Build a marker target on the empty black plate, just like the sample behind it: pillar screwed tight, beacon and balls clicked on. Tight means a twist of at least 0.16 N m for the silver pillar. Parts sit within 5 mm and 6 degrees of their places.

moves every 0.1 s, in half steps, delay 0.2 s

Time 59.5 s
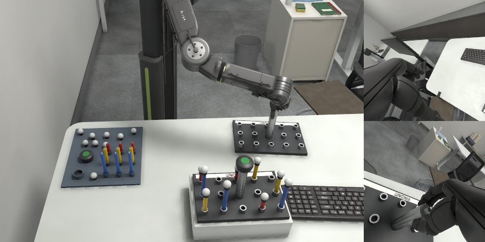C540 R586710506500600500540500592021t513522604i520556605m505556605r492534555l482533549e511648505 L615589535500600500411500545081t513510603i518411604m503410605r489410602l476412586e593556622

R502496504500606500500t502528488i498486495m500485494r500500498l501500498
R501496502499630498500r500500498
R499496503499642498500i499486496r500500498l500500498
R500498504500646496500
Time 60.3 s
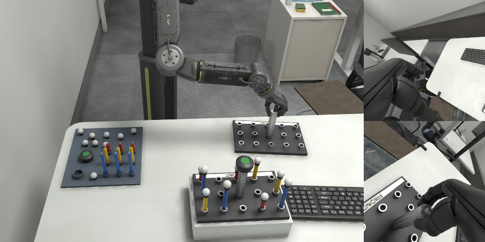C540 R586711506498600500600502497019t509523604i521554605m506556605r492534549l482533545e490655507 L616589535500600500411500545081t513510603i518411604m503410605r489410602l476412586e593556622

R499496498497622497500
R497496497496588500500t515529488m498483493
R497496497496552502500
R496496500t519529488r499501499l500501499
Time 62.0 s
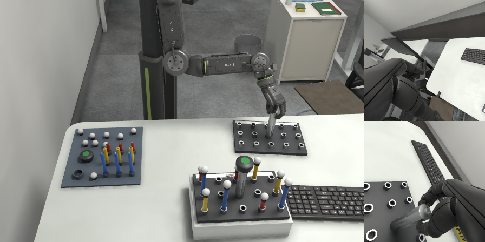C540 R586710506501600500559499419024t505521603i520557605m507557605r491535547l482535543e496670532 L616589535500600500411500545081t513510603i518411604m503410605r489410602l476412586e593556622

Rl500499503
Rt502501500m499500500l500500503
Rr500500502
R499498503500484500500t501500500
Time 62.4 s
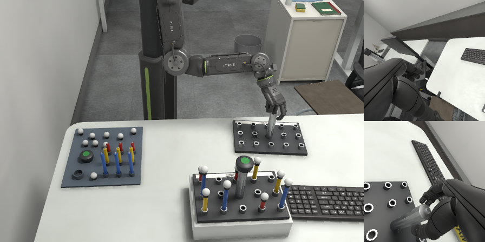C540 R586710506500600500559499419040t511513604i520565605m506565605r491534552l482533547e496670532 L616589535500600500411500545081t513510603i518411604m503410605r489410602l476412586e593556622

R501498502500458500500r500500502l501500501
R501500502500428500500
R499500503500404500500
R498498501500390500500l500499501
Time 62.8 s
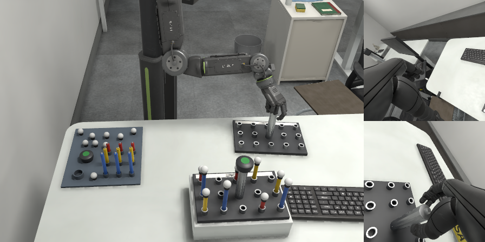C540 R586710506500600499572500431039t512514604i520565606m505565605r491534555l482533549e493669528 L616589536500600500411500545081t513510603i518411604m503410605r489410602l476412586e593556622

R496496502500382500500
R498496501502380499500
R497496499502380499500
R498494496504396498500t500505500i500494500m500495500
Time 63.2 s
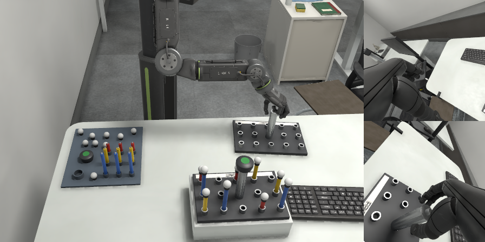C540 R586711506499600499598501479039t512514604i520565606m505565605r491534555l482532550e489662516 L615589535500600500411500545081t513510603i518411604m503410605r489410602l476412586e593556622

R498492496503420497500t500511500i500488500m500489500
R500492500503448497500t500511500i500487500m500488500
Rt500510500i500494500m500490500
Rt501500500m500499500
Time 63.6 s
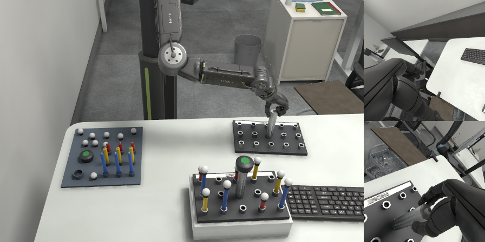C540 R586711506500600499594501534025t512520604i520557606m505558605r491534555l482532550e492652504 L616589535500600500411500545081t513510603i518411604m503410605r489410602l476412586e593556622

Rt501512497i499493498m500496498r500500499l500501499
R499498503500516500500t502523492i498487496m500491495r500500497l501500498
R499498503500548500500t502527489i498485494m500488494l501500498
R499498503500582500500t502527489l501500498
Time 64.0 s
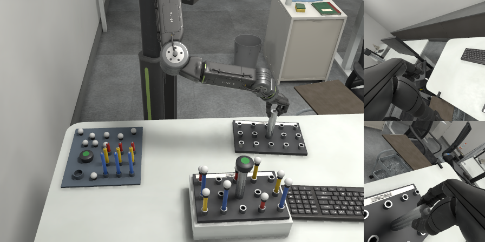C540 R586710506500600500591500541021t513521605i520554606m505555605r491534555l482533550e494651503 L616589535500600500411500545081t513510603i518411604m503410605r489410602l476412586e593556622

R499498503500608500500t503529488i497484494m499486494r500500498l501500498
R500496500499610498500t507530488m498484494r500500498
R501496497498590496500t510530488i496485495m498483493r500500498l500500498
R500496496497562497500t514530487m499482492r500500498l500500498
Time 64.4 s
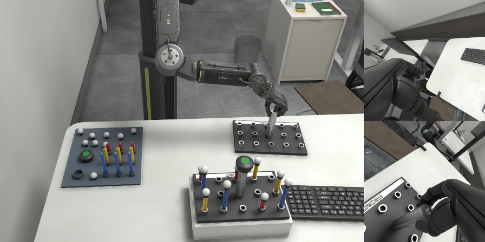C540 R586711507499600500600501498018t506523604i522551605m506556605r492534552l483533547e490654506 L616588536500600500411500545081t513510603i518411604m503410605r489410602l476412586e593556622

R498496496497534499500t517530488r500500498
hold
Rt519529488m499484493r500501498l500501499
Rt519527489m498485493
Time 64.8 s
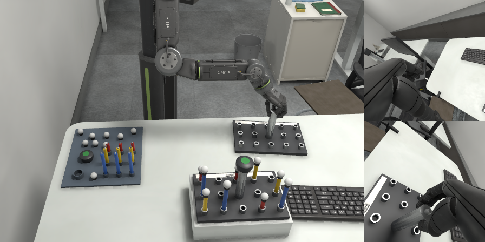C540 R586711506501600500594499466016t503524603i522551605m506555605r492534549l482533545e489661514 L616589536500600500411500545081t513510603i518411604m503410605r489410602l476412586e593556622

Rt520526490i496487495l500501499
R498496501t513520494i497490496m499489495
Rt505507499i498496499m501497499
R499494503t499500500i499500500m502501501l500499501
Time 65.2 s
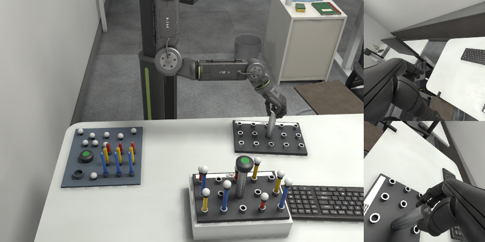C540 R586710506500600500594499465016t505524604i522552606m504554605r492535548l482534544e489661514 L616589535500600500411500545081t513510603i518411604m503410605r489410602l476412586e593556622

Rt499499500i499501500m501502501
Rt499499500m501503500
Rt500498499i500501499m501503499
R499498503t502495499i500506499m501505499r500500501
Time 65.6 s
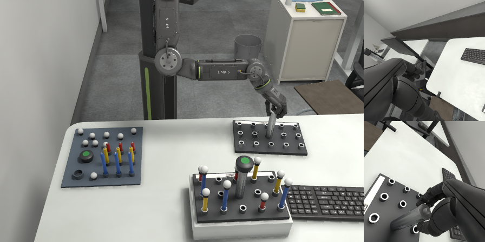C540 R586710506500600500593500464021t504522604i522554606m505556606r492535548l482533544e489661514 L616589535500600500411500545081t513510603i518411604m503410605r489410602l476412586e593556622

Rt505491500i499512499m500510500r500498503l501500501
R499498503t506493501i498510500m499507500r500499505l500501503
R499490503t506496501i498505500m499503500l500500503
R499478503t504499501i499500500r500500502l500500503
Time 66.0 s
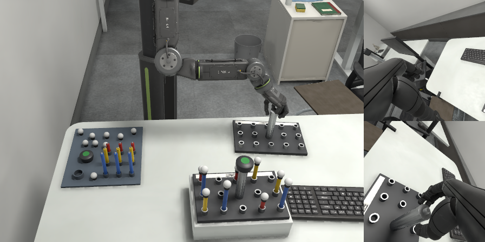C540 R586710506500600499593500464036t507515603i522563605m506564605r492534550l482533545e489661514 L616589535500600500411500545081t513510603i518411604m503410605r489410602l476412586e593556622

R499452503r500500502
R490430502
R453436502500504500500r500500502l500500501
R409458500500510500500t501503500i500498500m500497500l500500501
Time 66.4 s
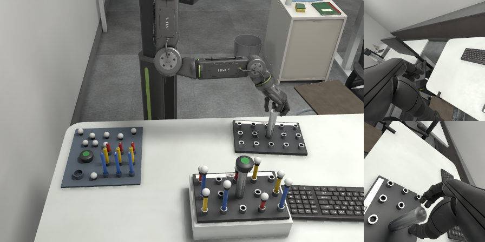C540 R586706506500600499593500464039t512513605i520565605m505565605r492533554l482533549e489660514 L616589535500600500411500545081t513510603i518411604m503410605r489410602l476412586e593556622

R377484501500514500500t501505499m500498499
R360502501500514500500t501514498i499494500m500494499r500501499l501500499
R356514501501514502500t500503500i500499500m500498500r500501500l501500501
R356520501501514502500t500497501m500500501r500500501
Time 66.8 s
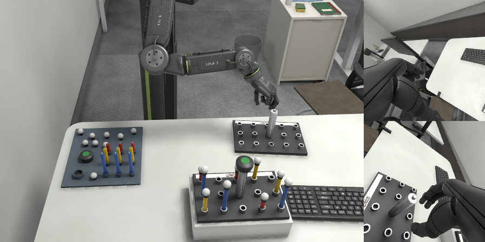C540 R573699505501600499591499459033t513517604i520563605m505563605r492533555l482533549e478657511 L616589535500600500411500545081t513510603i518411604m503410605r489410602l476412586e593556622

R357524500501514502500l500500501e375442517
R357526500501514502500
R357528500501514502500m500501500
R356530501499516503500
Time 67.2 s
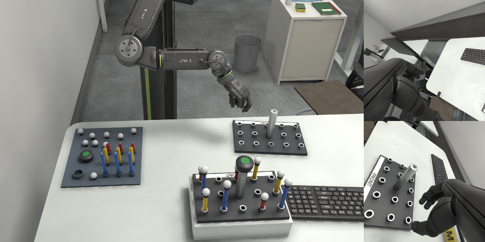C540 R550702505501600500588499452032t513517605i520562605m505562605r492534556l482533550e456649511 L616589535500600500411500545081t513510603i518411604m503410605r489410602l476412586e593556622

R356530501499516503500
R356530501498516501500
R356532501498514501500
R355532499499514503500
